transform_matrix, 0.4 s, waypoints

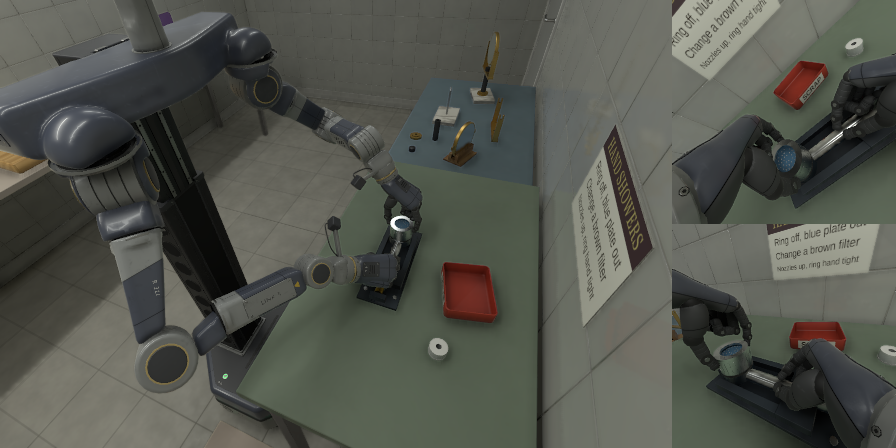R 475 70 37, 5 72 -69, 98 11 18, 0, tips 17 38 123, 16 58 125, 7 44 65, -10 43 58, -22 41 52. L 481 173 72, 0 -1 -100, -99 11 0, 36, tips 14 -12 124, 15 -80 125, 6 -45 63, -10 -43 56, -22 -42 51. Base. Camera 602 -474 702, -32 65 -69, 92 38 -6
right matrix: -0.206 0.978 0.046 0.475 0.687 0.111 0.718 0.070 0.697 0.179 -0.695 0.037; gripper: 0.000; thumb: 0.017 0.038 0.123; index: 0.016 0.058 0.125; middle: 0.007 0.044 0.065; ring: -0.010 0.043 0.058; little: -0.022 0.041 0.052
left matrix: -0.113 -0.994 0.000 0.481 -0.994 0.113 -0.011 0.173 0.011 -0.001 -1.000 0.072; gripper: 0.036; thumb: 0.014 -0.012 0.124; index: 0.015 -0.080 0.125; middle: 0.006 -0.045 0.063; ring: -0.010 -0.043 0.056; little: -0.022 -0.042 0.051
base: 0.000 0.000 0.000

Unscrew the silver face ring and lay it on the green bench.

right matrix: -0.203 0.978 0.041 0.474 0.688 0.112 0.716 0.070 0.696 0.174 -0.696 0.035; thumb: 0.016 0.041 0.122; index: 0.017 0.050 0.123; ring: -0.010 0.043 0.057
left matrix: 0.650 -0.760 0.002 0.482 -0.760 -0.650 -0.004 0.173 0.004 0.000 -1.000 0.072; gripper: 0.020; thumb: 0.018 -0.030 0.122; index: 0.016 -0.063 0.123; middle: 0.006 -0.044 0.063; ring: -0.010 -0.042 0.056; little: -0.021 -0.041 0.051
